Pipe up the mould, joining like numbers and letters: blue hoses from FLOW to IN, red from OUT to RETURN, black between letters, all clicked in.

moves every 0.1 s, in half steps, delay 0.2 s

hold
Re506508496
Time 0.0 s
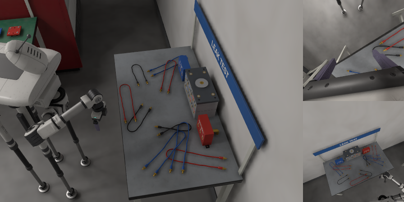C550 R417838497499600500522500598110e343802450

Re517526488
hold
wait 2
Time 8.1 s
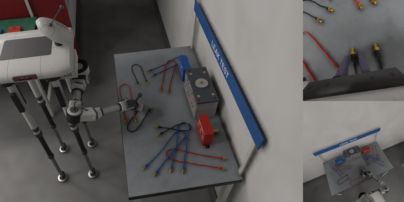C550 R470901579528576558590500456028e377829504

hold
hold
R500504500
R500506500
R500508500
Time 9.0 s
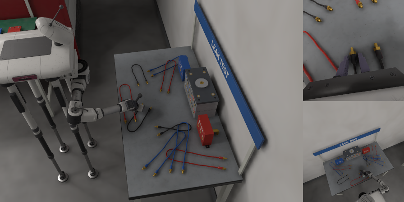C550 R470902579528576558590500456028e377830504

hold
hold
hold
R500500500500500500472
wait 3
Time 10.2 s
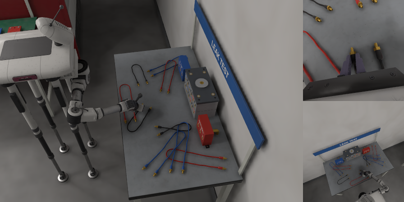C550 R470902579528577558590500456014e377830504

Re490544497
R499488497e492526498
R498466495e491498500
R500440491500502500500e488478501
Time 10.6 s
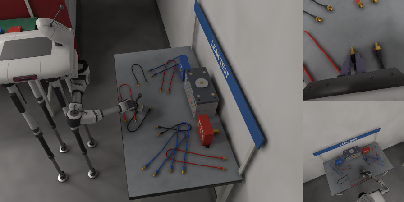C550 R470901579528576558590500456014e375836504

R503416488500506500500e481462502
R526406488500514500500
R559414493503528499500
R587430500504540497500
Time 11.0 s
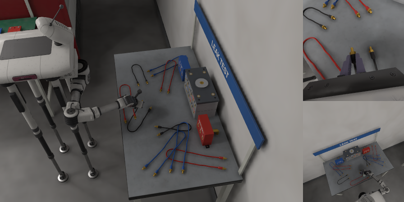C550 R472884576531577556587500451014e373829504

R602450505504548497500
R609460504502550496500e570424530
R610462502503552495500e573450529
R608464501503552495500e576476526
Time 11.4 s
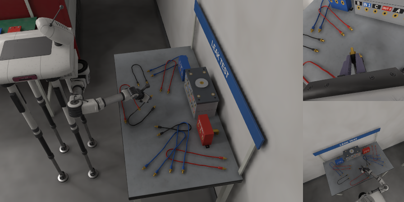C550 R493872576549575544567500425014e385813509

R606462500502552496500e582498524
R606470502502548496500e588504529
R606482502500542496500e591502537
R598500503500534496500e586526533
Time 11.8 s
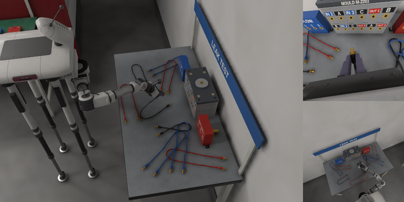C550 R516865577564573524535501406014e403811515

R584518505499524497500e576538530
R571532505499514497500
R560536505
R549536504500502500500
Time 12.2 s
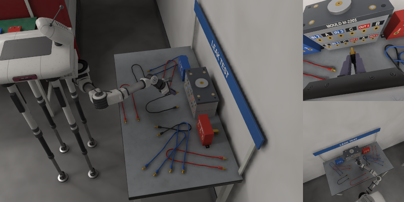C550 R537868579569572512517500401014e419817522

R540532504500502500500
R528520502
R513510502
hold
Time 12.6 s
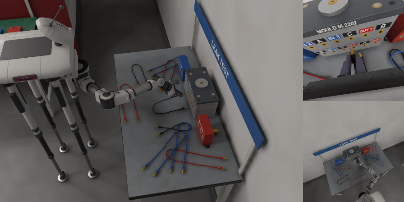C550 R545873580569572511516500401014e427822526

hold
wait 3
R499498502
hold
hold
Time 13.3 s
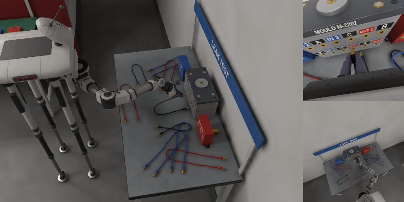C550 R545874580569572511516500401014e427822526

hold
R518500500
R533500500
R535502501499502502500
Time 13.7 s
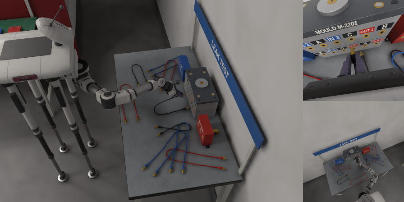C550 R546873580569572511516500401014e428822527

R528500502
R521498502
R515500501
R513500502
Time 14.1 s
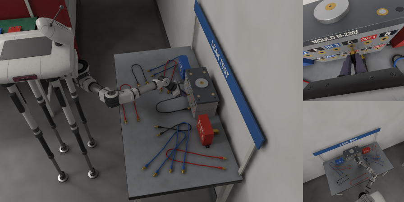C550 R552874581568572510515500401014e433824531

R512500503
R512498503
hold
hold
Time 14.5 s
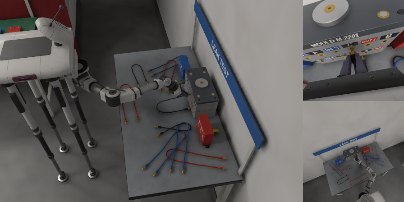C550 R553874581567573510515500401014e434824532

R514500503
R516500503
R521500503
R522500504
hold
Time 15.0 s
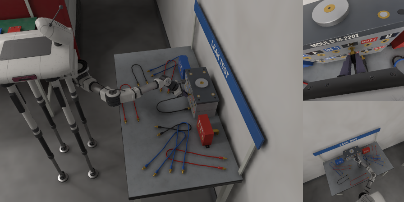C550 R553874581567574510515500401014e434824533

hold
R506500501
R494500499
R491500500
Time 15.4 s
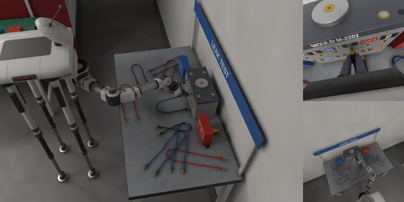C550 R553874581567573510515500401014e434824532

hold
hold
hold
hold
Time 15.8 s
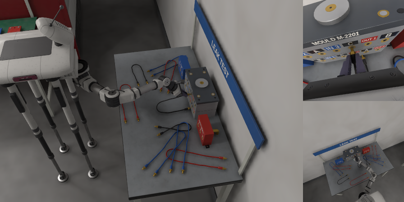C550 R552874581568572510515500401014e433824531

hold
R498502499
R499504497
R501504498
hold
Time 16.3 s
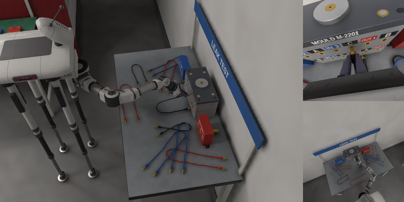C550 R552874580568572510515500401014e433824531

R506502501
R511500501
R513500502
R512500503
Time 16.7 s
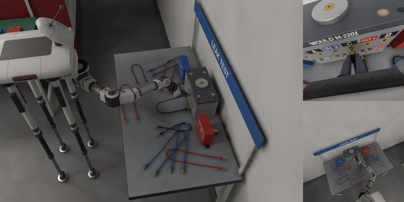C550 R553874580568572510515500401014e433824531

R513500504
hold
hold
R502498501
R494496499
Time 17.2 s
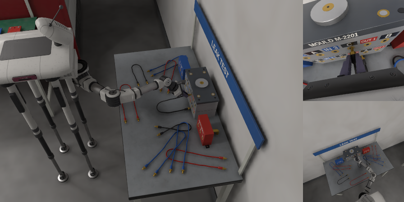C550 R553874580567573510515500401014e434824532

R492494498
R496490500
R504492502
R510498503
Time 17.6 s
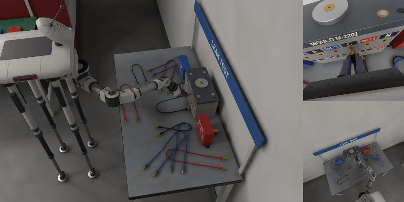C550 R553873580569572510515500401014e433824531

R513500502
R513500502
R514500503
hold
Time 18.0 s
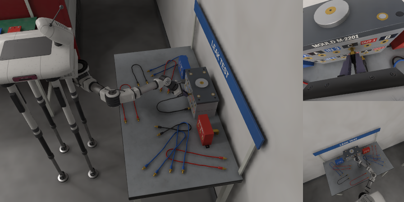C550 R553873580568573510515500401014e434824532

hold
R503504499
R494506499
R492512498
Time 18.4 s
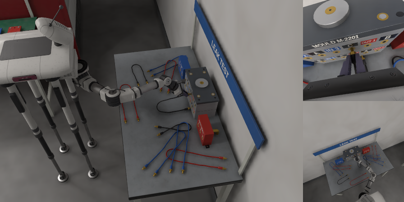C550 R553873580568573510515500401014e434824532

R496514500
R503510499
R511504501
R513500502
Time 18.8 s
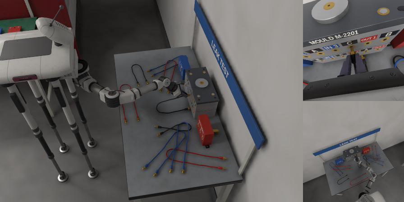C550 R553875580568572510515500401014e433825531

R513500504
hold
R514500503
hold
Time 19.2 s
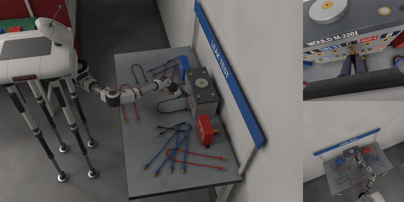C550 R553875580567573510515500401014e434825532

hold
R502500501
R493500501
R491500500
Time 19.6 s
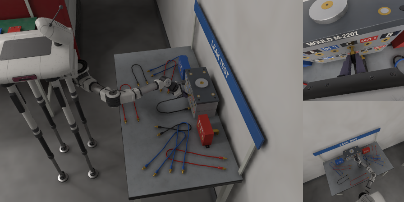C550 R553875580568573510515500401014e434825532

R494498499
hold
hold
hold
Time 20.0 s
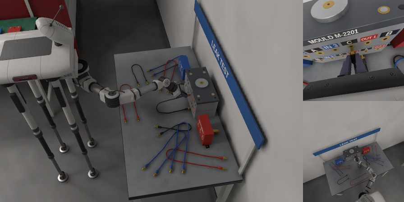C550 R552875580568572510515500401014e433825531

hold
R499496502
R499494502
R502496501
R506500501
R508500502
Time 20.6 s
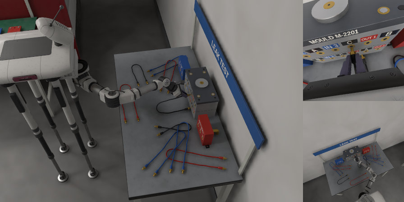C550 R552875581568572510515500401014e433824531

R508500502
R508500502
R510500503
R509498500
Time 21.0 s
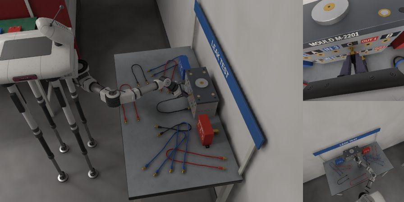C550 R554875581568572510515500401014e434825532

hold
hold
R517498502
R530498503
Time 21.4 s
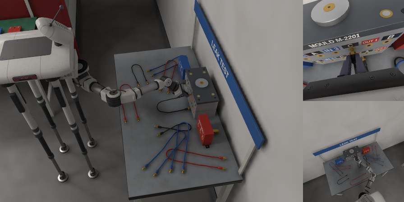C550 R555875581568573510515500401014e435825533

R531500504
R536500504501500494500
hold
hold
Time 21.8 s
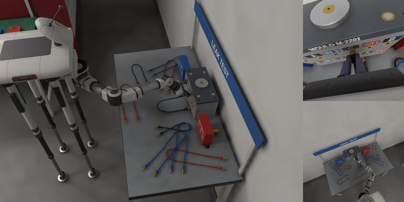C550 R556875581566574510515500401014e437826535

R515502501
R503502499
R498502499
R496502498
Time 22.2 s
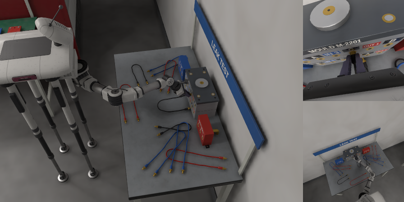C550 R557874581567574510515500401014e437826534

R496502498
hold
hold
R500500500
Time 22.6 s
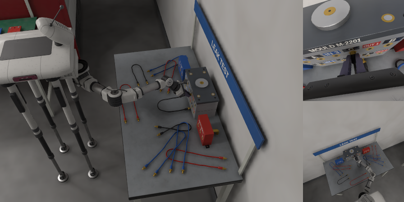C550 R557874581568572511515500401014e436826534

hold
hold
hold
R500500500
hold
hold
hold
R500500500500500500515
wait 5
